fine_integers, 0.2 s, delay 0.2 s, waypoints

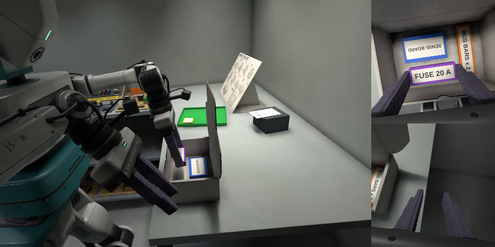R 452 -220 140, 57 0 -82, 0 -100 0, 39. L 464 38 80, 20 0 -98, 0 -100 0, 86. Base. Camera 509 -562 467, -2 91 -42, 100 -2 -10
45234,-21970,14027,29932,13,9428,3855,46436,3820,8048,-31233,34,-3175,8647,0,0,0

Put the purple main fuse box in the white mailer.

45239,-21903,14025,29931,14,9433,3855,46436,3820,2448,-31218,108,-3224,8223,0,5,-2
